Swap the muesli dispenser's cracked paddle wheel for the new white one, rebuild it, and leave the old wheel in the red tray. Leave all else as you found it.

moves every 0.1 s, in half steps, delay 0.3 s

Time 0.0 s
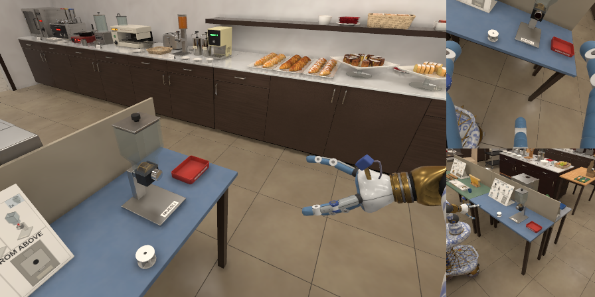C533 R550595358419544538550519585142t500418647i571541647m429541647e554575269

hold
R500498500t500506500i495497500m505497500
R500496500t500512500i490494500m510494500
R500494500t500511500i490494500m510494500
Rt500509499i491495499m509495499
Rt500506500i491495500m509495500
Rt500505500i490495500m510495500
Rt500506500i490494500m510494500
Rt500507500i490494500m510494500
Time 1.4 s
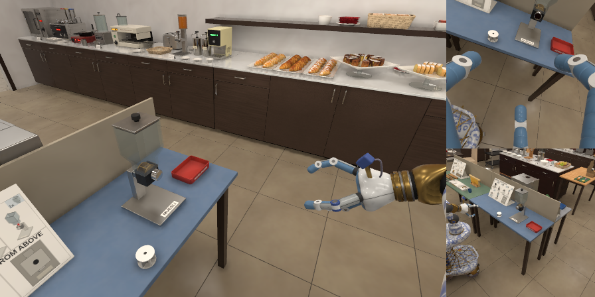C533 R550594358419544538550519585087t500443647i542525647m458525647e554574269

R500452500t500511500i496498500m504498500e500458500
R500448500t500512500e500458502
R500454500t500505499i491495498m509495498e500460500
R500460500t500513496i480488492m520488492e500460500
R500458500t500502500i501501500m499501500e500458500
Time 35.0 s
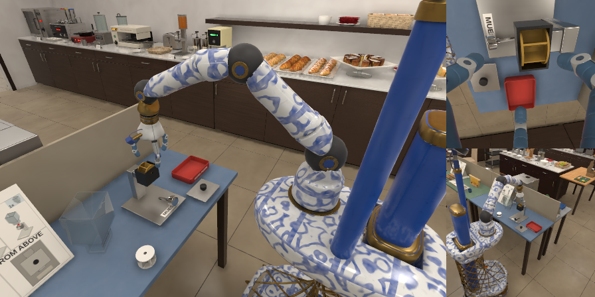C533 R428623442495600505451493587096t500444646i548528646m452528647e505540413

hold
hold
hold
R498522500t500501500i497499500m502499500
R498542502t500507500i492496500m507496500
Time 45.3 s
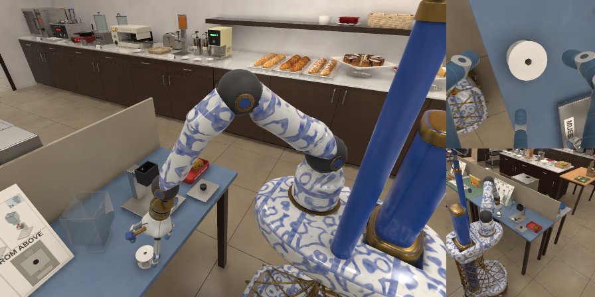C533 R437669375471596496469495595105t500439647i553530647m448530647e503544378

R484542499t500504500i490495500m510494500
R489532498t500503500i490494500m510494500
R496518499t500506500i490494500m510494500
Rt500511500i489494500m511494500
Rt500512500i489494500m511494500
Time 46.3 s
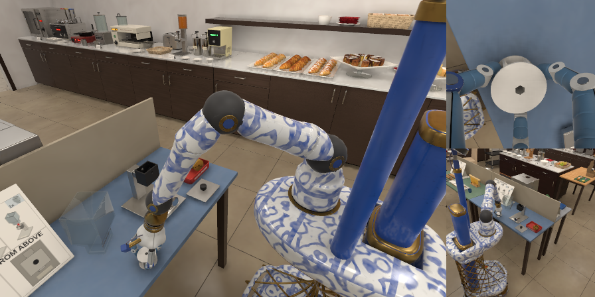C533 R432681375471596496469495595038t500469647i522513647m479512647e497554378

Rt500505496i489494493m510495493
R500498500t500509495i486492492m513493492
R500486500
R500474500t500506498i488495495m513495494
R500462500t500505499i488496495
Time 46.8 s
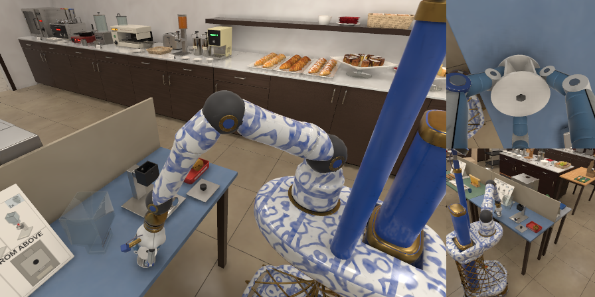C533 R432680375471596496469495595018t500479643i514506643m486506643e497554378

R498460500
R500474502
R500490502500502498500
Rm513496494
hold
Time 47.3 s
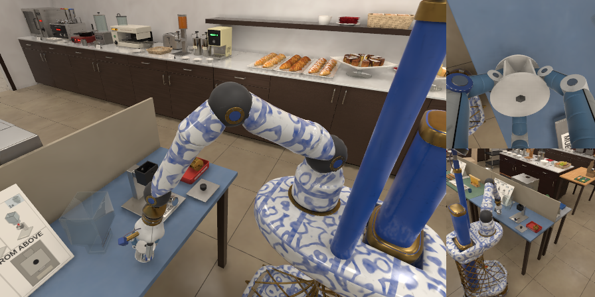C533 R432672375471595496469495595017t500480644i514506644m486506644e500548378

R500500500500500502500i487497494
R500500502504502507500
R501500504507504513500
R503502505509506521500
R502504508512508528500
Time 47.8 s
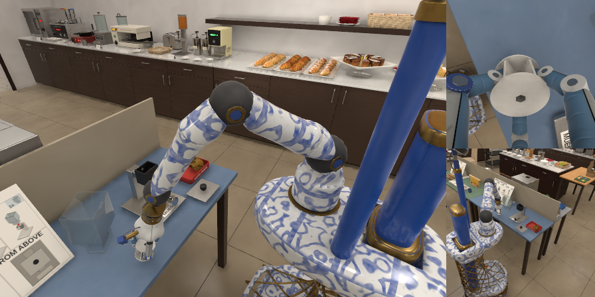C533 R432672375469595497470493595017t500480644i514506644m486506644e501548377

R502504508515510532500
R502504508515510532500m514496494
R502504510515510532500
R502504510515510532500i487497494
R500504508515510534500m514497493
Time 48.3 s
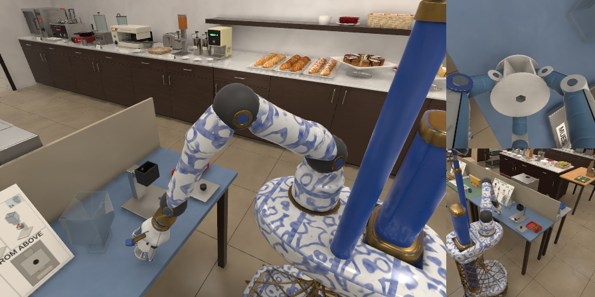C533 R431673377447584510481477595017t500480644i514506644m486506644e503549370

R500504508517510533500
R502504510517510533500e507552437
R502504510515510532500i486498494e508558441
R500506508515510534500e507564445
R500506508515510534500
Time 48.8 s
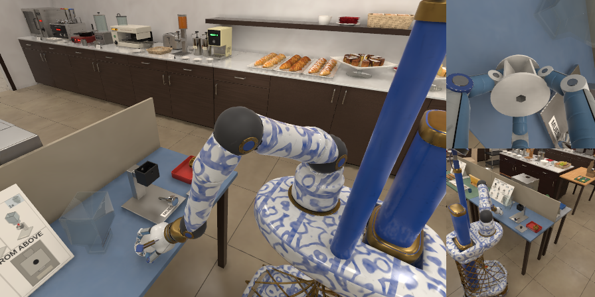C533 R431674380427563526500461592017t500481644i514506644m487506644e504558356

R500506508515510532500
R500506508515510532500
R499508506514510528500
R501508506511508524500t500503499
R501510506511506522500m515497493
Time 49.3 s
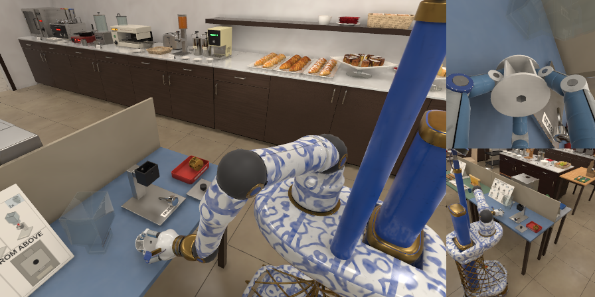C533 R430675383415534540521452585017t500481644i514507644m487506644e505576345

R499512504508506517500
R500518502504504509500
R502520502
R500512500
hold
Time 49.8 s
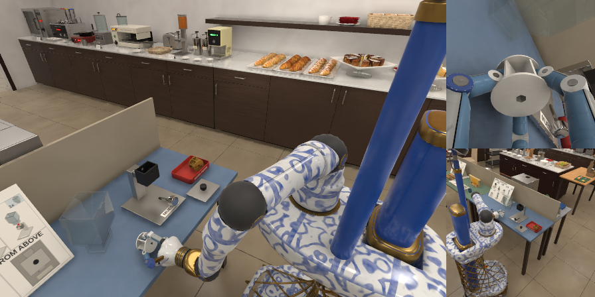C533 R430678385414516548535451580017t500481644i514507644m487507644e505590341

Ri485498494
hold
Rt500502499i489497495m511497494
Rt500501500i496499499m504499499
R500498500t500499500i501500500m500501500
Rt500499500i501501500m499501500
Rt500498500i501501500m499501500
Rt500497500i502502500m498501500
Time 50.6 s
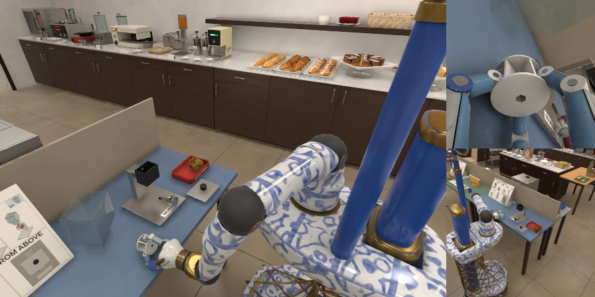C533 R430679385414516548535451580019t500480644i515507644m486507644e505592341

Rt500493501i507505501m493505501
Rt500486501i514509501m484511501
Rt500482502i517511502m480513501
R500498500t500480501i518511501m481512501
R504496499t500480501i518511501m483510501
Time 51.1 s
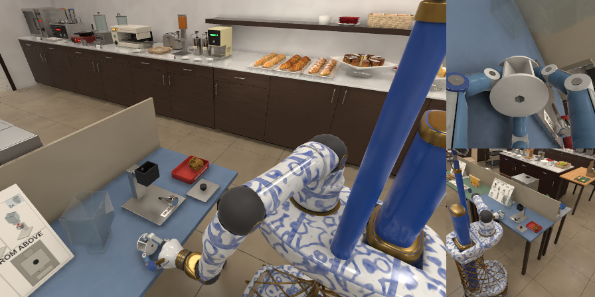C533 R430679385414516548535451580036t500471645i522512645m478512645e505592341

R521494491t500484501i515509501m486508501
R537492482t500492500i510506500
R543486481499496494500
R537482484496494489500e519456486
R525482493493490479500i501501500e510440500
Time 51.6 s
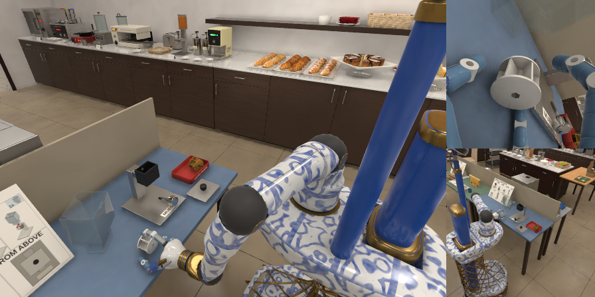C533 R435678382414516548535451580093t500444647i546526647m453527647e507590340

R512480499492488473500e501424516
R507478503489486470500e500416527
R507480505487486468500
R507480505489486468500
R505480503489484468500
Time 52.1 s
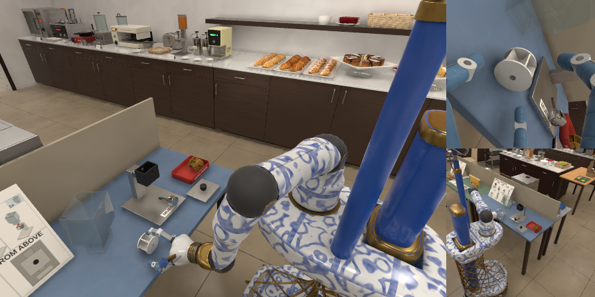C533 R441673380414537537516451586096t500444646i548528647m451528647e509572341

R503478503489484466500
R501480504489486466500
R499482504489486466500
R497482505491486465500
R495482505491488467500
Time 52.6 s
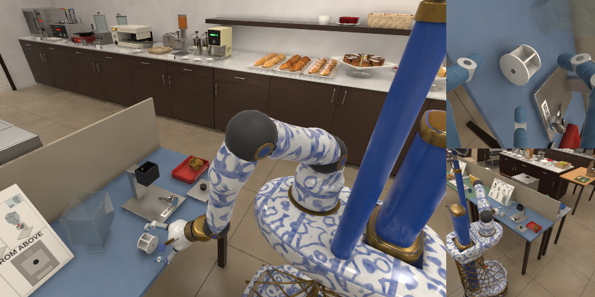C533 R442668381426564520489459591096t500444646i548528647m451528647e509551356

R493484506491488465500
R487486507492488465500
R483486508494488464500
R481488508494488464500
R480490510496488464500
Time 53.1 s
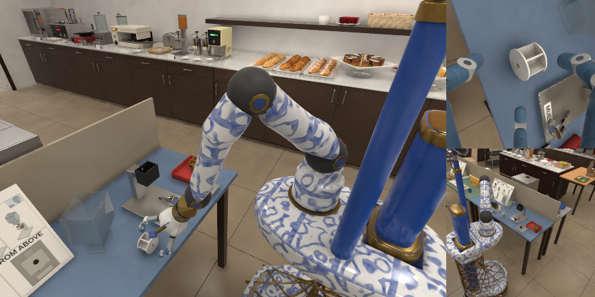C533 R442665382448585507467472590096t500444646i549528647m451528647e510538374

R478492511496490464500
R475494509496492464500
R476494511498492464500
R478494511499490467500
R483496508498492474500
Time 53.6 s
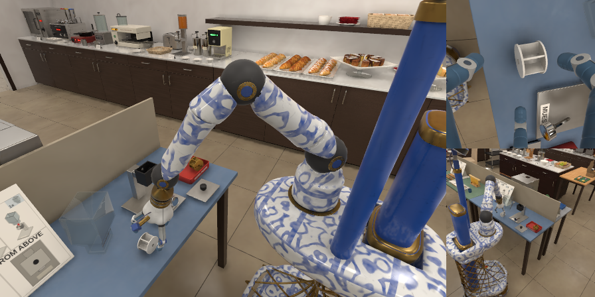C533 R437662385479598501451489587096t500444646i549528647m451528647e504541385

R489498506498496482500
R495498503500498490500
hold
hold
R496512509498498502500t500503501i498499500m502499500
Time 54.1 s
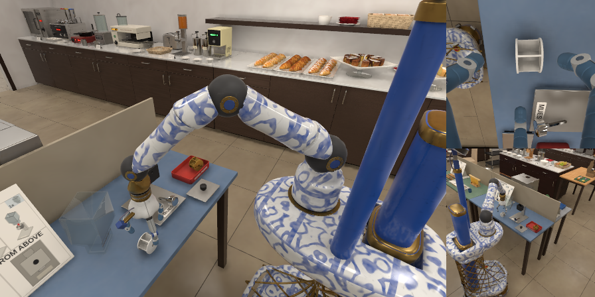C533 R434661387500600500445500583096t500444646i549528647m451528647e498549388

R492524518498496502500t500509501i493496500m507496500
R492536520500496500500t500512500i490494500m510495500
R495542513i490494500m510495500
R495538507t500510500i490494500m510494500
R499530504t500512500i490494500m511494500
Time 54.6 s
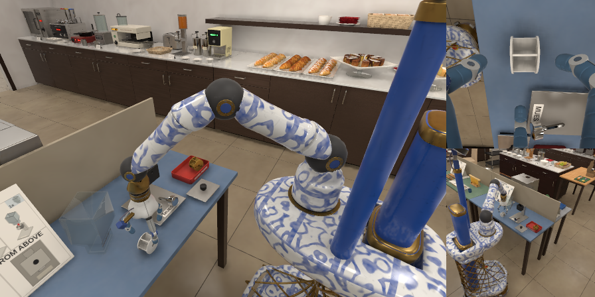C533 R433666390500600500443500582082t500452647i543525647m457525647e495552390

R502516502t500512500i489494500m511494500
Rt500513500i489494500m511493500
Rt500511500i489494500m510494500
Rt500503498i496497498m504498498
Rt500505497i493493496m506497497
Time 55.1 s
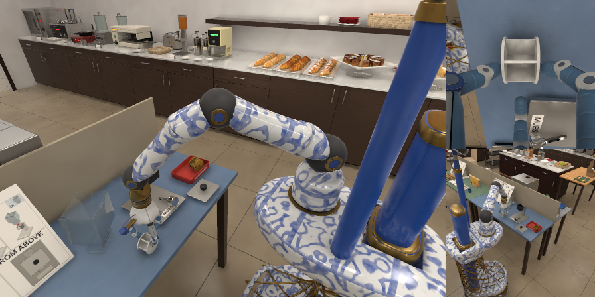C533 R432672391500600500443500582047t500469647i528516647m473516647e493557390

R500498500t500508496i489490494m508495495
R500488500t500509497
R500476500t500511497i490489496m506496498
R500466500
R500464500i492488496
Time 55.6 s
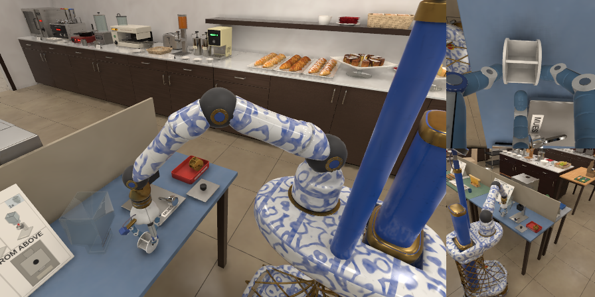C533 R432671391500600500443500582035t500471646i524517646m484509643e494556390

R500476500
Ri491486496
hold
hold
R498480511500500502500
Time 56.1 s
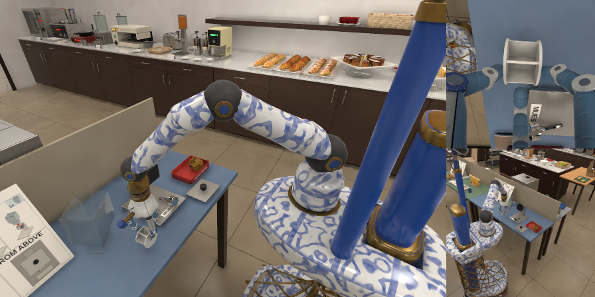C533 R432665391500600500443500582032t500472646i524518646m487507642e496552390

R497458523
R497438535501500504500i492486495
R495424544503500505500
R494414548503500503500
R492412549503500503500
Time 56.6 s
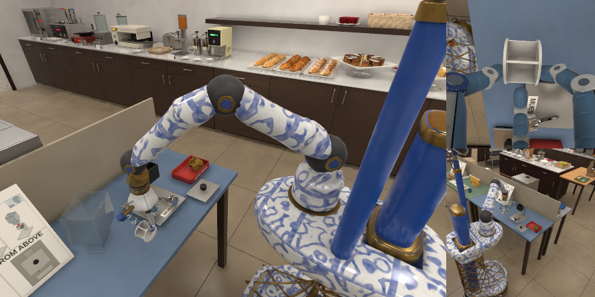C533 R431657395498600500443498582032t500471647i524517647m487507642e499547393

R492412551503502503500
R493416553503502503500
R493420561503500505500
R492428569503500505500
R490444578503500505500
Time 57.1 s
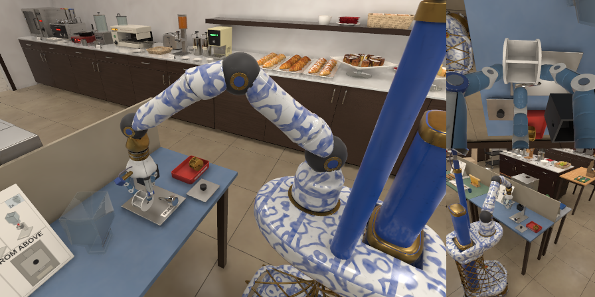C533 R430633409493600503444494582033t500471647i525517647m487507642e507536398

R488460586503500505500
R489478590503502505500i492485495
R490492586503502503500
R490500570503500503500
R494500548
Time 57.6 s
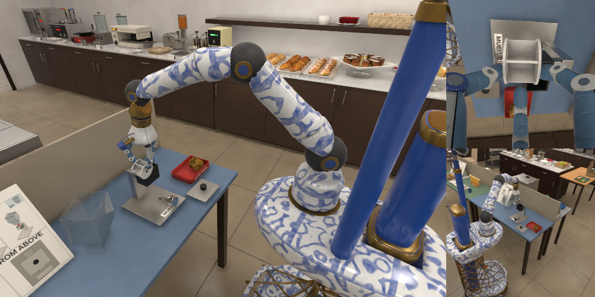C533 R427619432488599506444488582033t500471647i525516647m487507642e509534407

R499500525
R500498508
R500500500500500502500
hold
hold
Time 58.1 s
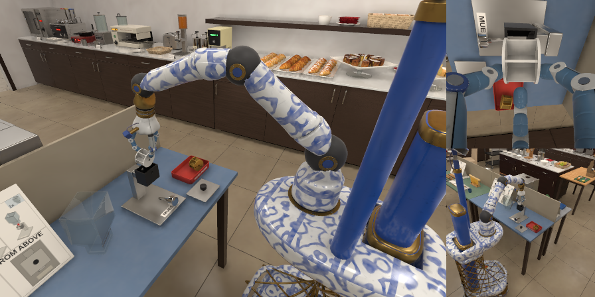C533 R426619443487599507445487582033t500471647i526516647m487507642e508537412

R500494500500504500500
R498492500500506502500
R498490500500506502500
R500492500498506500500
R500496500498504500500
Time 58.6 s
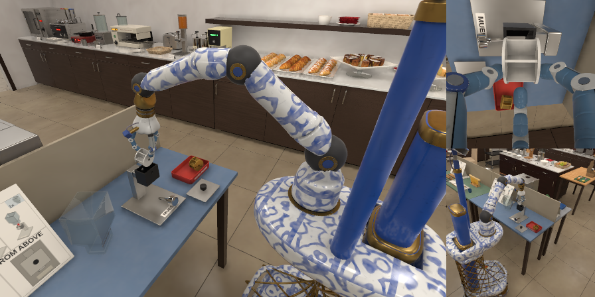C533 R426618443485599508447486583033t500471647i526516647m487507642e508537412

hold
hold
R500492500
R500486500
R500488500
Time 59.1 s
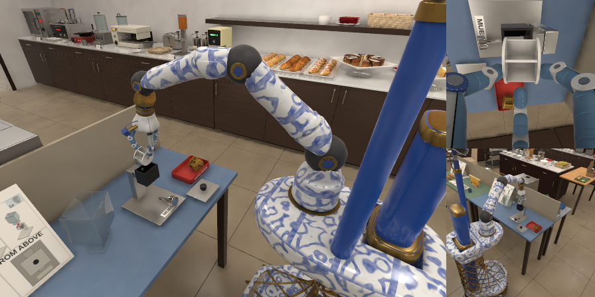C533 R425617443485599507449486585033t500471647i526516647m487507642e509536412

hold
hold
hold
R502504500500502498500
R502510500
R500512500
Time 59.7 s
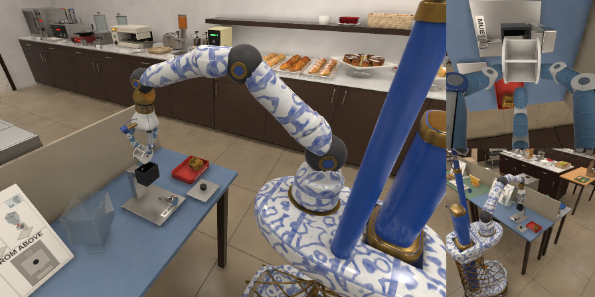C533 R425615443485599507449486585033t500471647i526516647m487507642e509536411

R500510500
R500510500
R502510500
R506506499
R507502496
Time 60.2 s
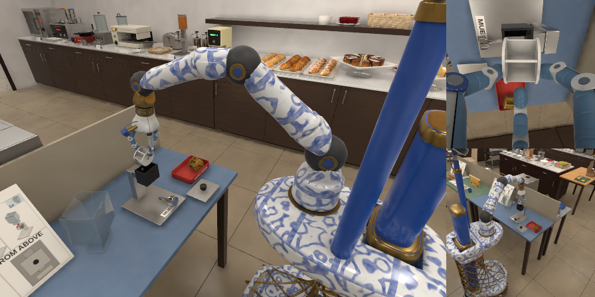C533 R425618443486599507450487585033t500471647i526516647m487507642e508537412

hold
R502502500
R498508502497500497500
R495512503494500493500
R485514507491500486500
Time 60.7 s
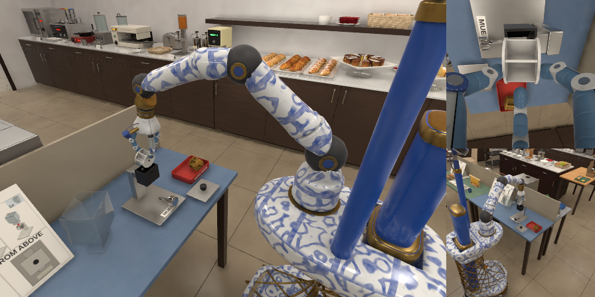C533 R426619443486599507450487585033t500471647i526516647m487507642e509536411

R483516508490500482500
R491512506493500487500
hold
hold
hold
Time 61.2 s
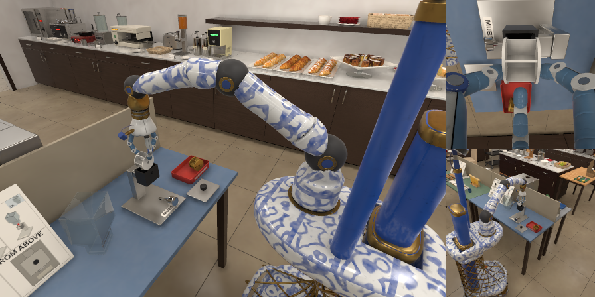C533 R424623444498600500449499586033t500471647i526516647m487507642e501548416

R496514501497500497500
R494530501497500495500
R497536503
R500528500500500498500
R500514500
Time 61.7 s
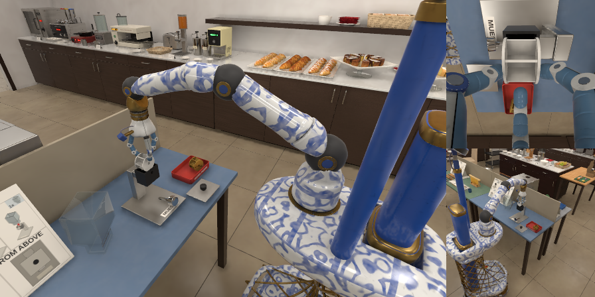C533 R424626444500600499449501586033t500471647i526516647m487507642e499551417

hold
hold
hold
Rt500506498i495493498
Rt500501500i499500500
Rt500499500i501500500m499501500
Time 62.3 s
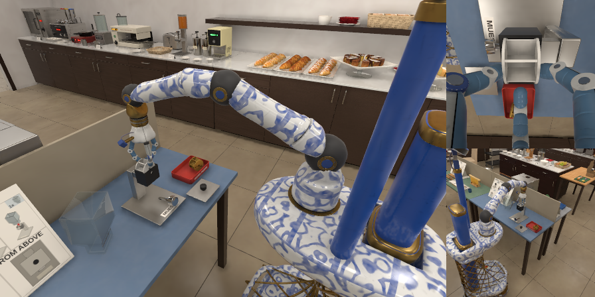C533 R424630444501600498449502586033t500471647i526515647m487507642e497553417

Rt500498500i501500500m498501500
Ri502500499m497502500
Rt500498500i502501500
Rt500492500i507504500m487508503
Rt500492500m484509504
Rt500495499i504502499m486508503
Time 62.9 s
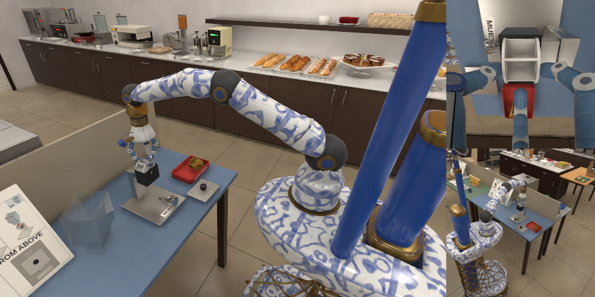C533 R424630444501600499449502586039t500468647i528517647m485509642e497553417

Rm491505502
hold
hold
R500492500
R500476500
